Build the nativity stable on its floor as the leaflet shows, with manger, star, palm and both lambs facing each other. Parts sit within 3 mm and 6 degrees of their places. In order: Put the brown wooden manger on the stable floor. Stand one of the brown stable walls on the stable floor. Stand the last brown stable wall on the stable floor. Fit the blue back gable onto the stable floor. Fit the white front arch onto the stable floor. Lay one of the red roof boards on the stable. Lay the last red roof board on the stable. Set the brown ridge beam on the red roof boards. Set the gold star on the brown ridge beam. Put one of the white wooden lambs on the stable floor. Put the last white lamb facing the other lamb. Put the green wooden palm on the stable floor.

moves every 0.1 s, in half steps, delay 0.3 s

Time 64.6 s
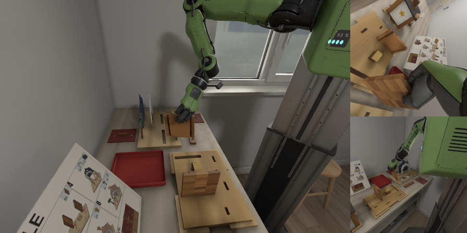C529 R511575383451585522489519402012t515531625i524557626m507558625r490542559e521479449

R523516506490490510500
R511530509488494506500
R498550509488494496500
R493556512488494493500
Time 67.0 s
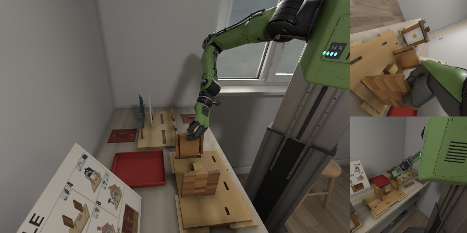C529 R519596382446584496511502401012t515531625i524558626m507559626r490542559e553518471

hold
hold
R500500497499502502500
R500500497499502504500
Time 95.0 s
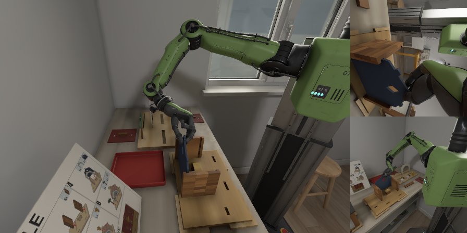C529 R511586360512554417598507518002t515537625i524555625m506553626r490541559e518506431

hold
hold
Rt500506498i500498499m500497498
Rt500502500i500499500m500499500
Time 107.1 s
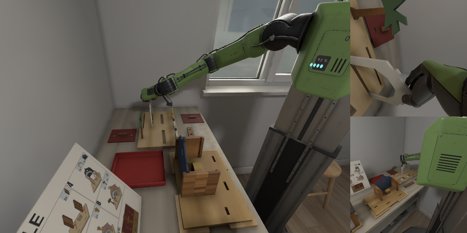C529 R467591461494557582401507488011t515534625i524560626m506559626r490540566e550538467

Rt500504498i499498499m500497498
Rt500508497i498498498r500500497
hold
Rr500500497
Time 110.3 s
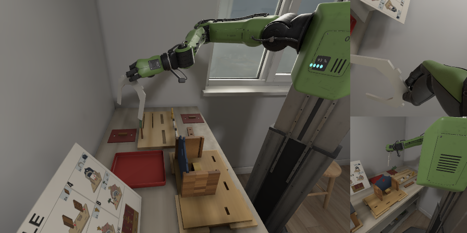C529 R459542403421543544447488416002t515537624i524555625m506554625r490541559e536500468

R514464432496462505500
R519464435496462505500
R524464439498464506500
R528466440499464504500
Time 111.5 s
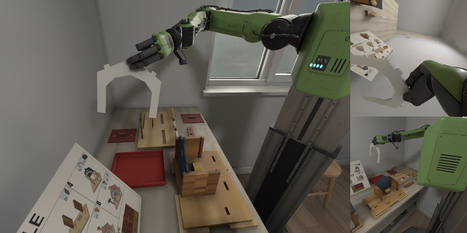C529 R474519361412536469527484405002t514537624i524555625m506555626r490541559e535487466

R558476473503462503500
R559478478503464503500
R561478482505464504500
R563480486506462502500
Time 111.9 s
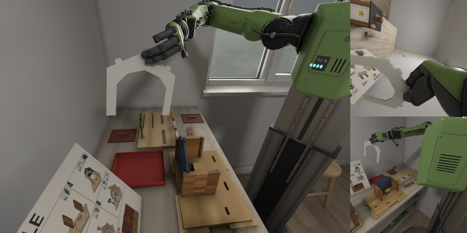C529 R487514353423536447553487416002t515537624i524555625m506555626r490541559e536482465

R564482490506462502500
R565484496506464502500
R566486502509464502500
R565486506509464502500
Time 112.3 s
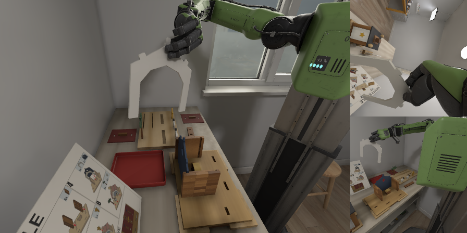C529 R501509349440537429574491433002t515537624i524555625m506555626r490541559e537477465

R564486510509464502500
R564488516509464502500
R563488520510464500500
R562490525510464500500
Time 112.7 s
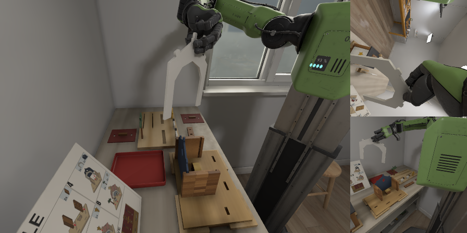C529 R516506349460540418589496455002t515537624i524555625m506555626r490541559e539471464

R561490529510464500500
R559492532512464502500
R552492534512468502500
R534496522508480499500
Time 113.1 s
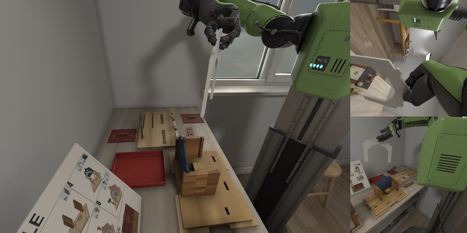C529 R530504354482546413598499480002t515537624i524555625m506555626r490541559e541466464

hold
hold
R497500500
R500502503500498500500
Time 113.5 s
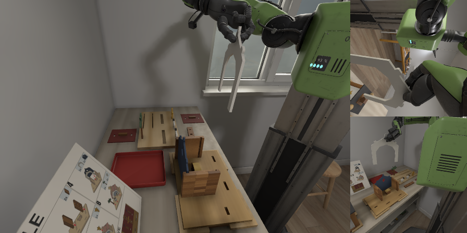C529 R540503359498552415600501498002t515537624i524555625m506555626r490541559e543463463

R509512515506486499500
R513526526510476500500
R490548515510480500500
R465568502
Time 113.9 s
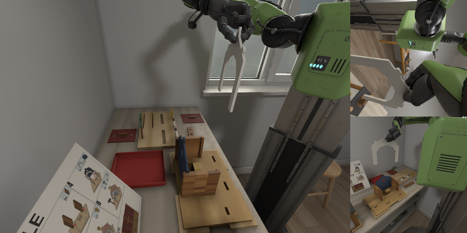C529 R540503360500553415600500501002t515537624i524555625m506555626r490541559e542462463

R458564497
R467546499500500500500
R486522501
R499506502
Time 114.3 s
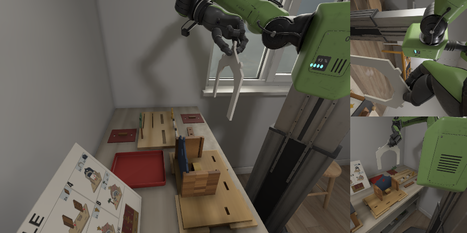C529 R537515363510557419599500512002t515537624i524555625m506555626r490541559e537460456

hold
hold
hold
R498508499e500506500
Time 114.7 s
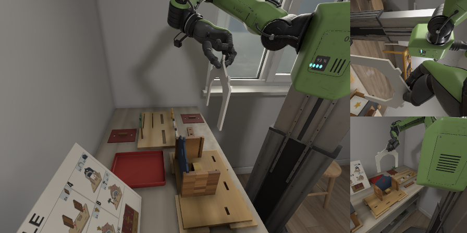C529 R534519363510557418599500512002t515537624i524555625m506555626r490541559e535461454

R500522500e500522500
R503536500e500536500
R501546498e498542499
R500550500e497542497
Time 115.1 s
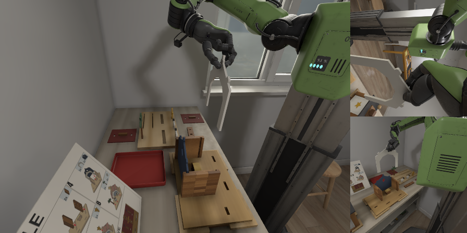C529 R533521363510557418599500512002t515537624i524555625m506555626r490541559e535462454

R500548500e498544499
R500544500e500544500
R502542501e500542500
R502542501e500542500
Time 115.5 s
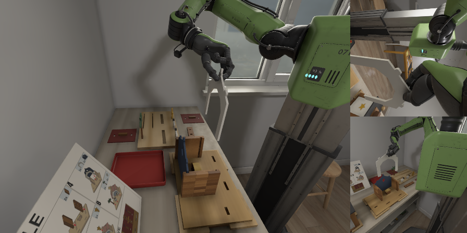C529 R534531363510557418599500512002t515537624i524555625m506555626r490541559e535472454

R500542500e500542500
R500540500e500542500
R500532500e503540503
R502518501e505528504
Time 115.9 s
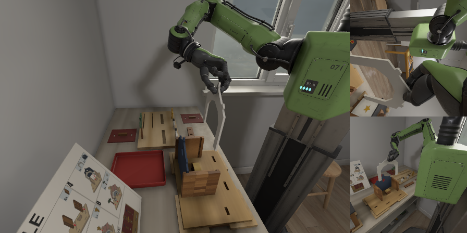C529 R534541363510557419599500512002t515537624i524555625m506555626r490541559e535482454

hold
hold
hold
hold
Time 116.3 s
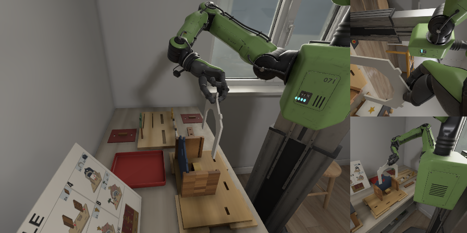C529 R534546363510557418599500512002t515537624i524555625m506555626r490541559e535488454

hold
R500514500497496500500
R502528501496494499500
R500532503496494499500
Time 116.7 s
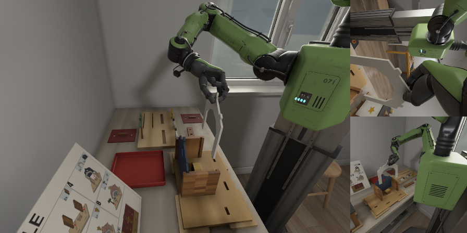C529 R534546363510557418599500512002t515537624i524555625m506555626r490541559e535487454

R500532503496494499500
R502532504494494498500t501506499m500496498
R503530505494494498500
R503522503497496500500
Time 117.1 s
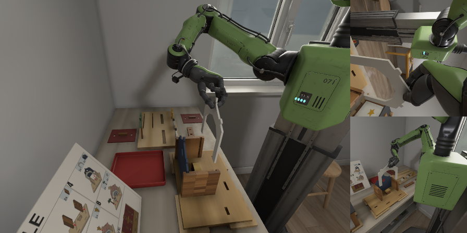C529 R534552363514554417599500517002t515537624i524555625m506555626r490541559e532490452

R501512498
R501504498
hold
hold
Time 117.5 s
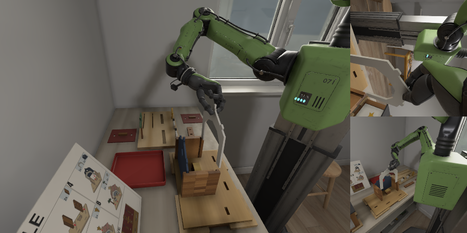C529 R534557364517552416598500519002t515537625i524555625m507554625r490541559e530492451

hold
R498488499
R498476499500502500500
R498472499502502501500
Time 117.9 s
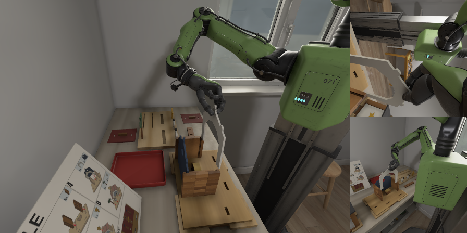C529 R534557364517552416598500519002t515537625i524555625m507554625r490541559e530492451

R498472499
R498472499499502502500
R498470499499504502500
R500470500e511496512
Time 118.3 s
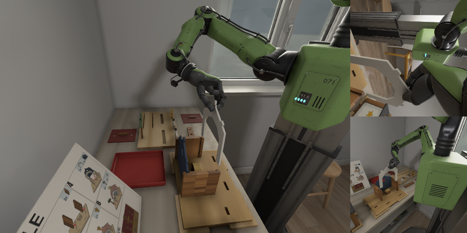C529 R534552364515553416598500518002t515537625i524555625m507554625r490541559e532490453

R502470501500502500500
R498472499
R500478500500502500500
R500484500
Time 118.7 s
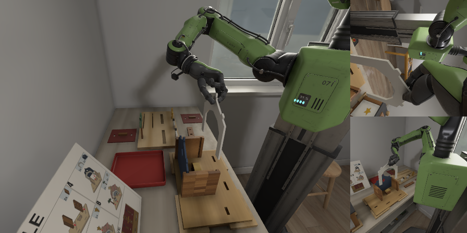C529 R534545364513552416599501516002t515537625i524555625m507554625r490541559e535489455

hold
R500500500500500500500
hold
hold
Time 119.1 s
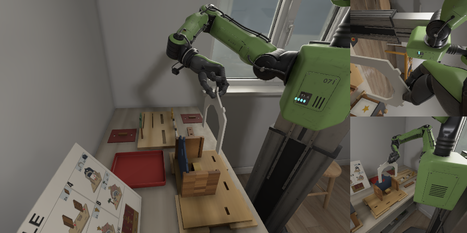C529 R534542364512552416599501515002t515537625i524555625m507554625r490541559e536489456

hold
R500504500
R500516500e501516498
R501534498e501532498
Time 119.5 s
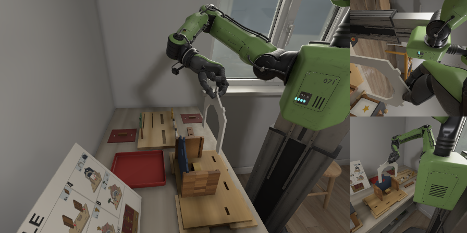C529 R533542364512553416599501515002t515537625i524555625m507554625r490541559e536489456

R500546500e500540497
R500548500i499498500e498540496
R500544500e498540499
R502538501e502538501
